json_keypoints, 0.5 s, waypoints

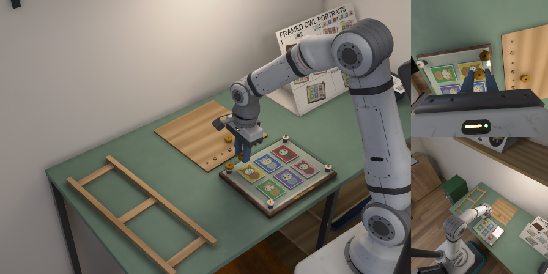R 506 80 84, 0 1 -100, 100 -2 0, 24. Base. Camera -319 810 1032, 63 -46 -63, -58 -81 0
{"arm": {"points": [505.4, 79.4, 203.8, 483.6, 80.4, 83.7, 528.0, 79.7, 83.8]}, "base": [0.0, 0.0, 0.000]}

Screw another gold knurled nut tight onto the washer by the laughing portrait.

{"arm": {"points": [413.1, 94.0, 204.2, 403.9, 80.1, 84.2, 422.6, 107.7, 84.2]}, "base": [-0.1, -0.1, 0.001]}
